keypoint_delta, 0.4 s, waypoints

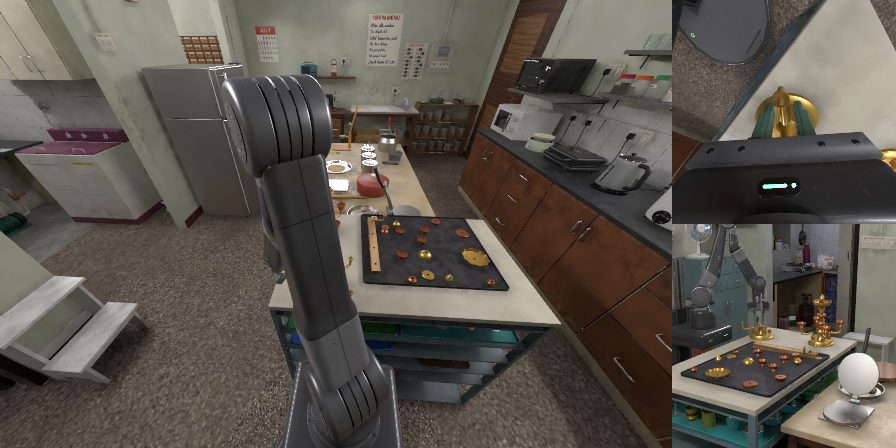R -72 623 452, 10 99 7, -66 1 75, 28. Base. Camera 679, 0 61 79, 100 0 0

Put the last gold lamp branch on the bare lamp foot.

R497476499500500500500500500 B500500500
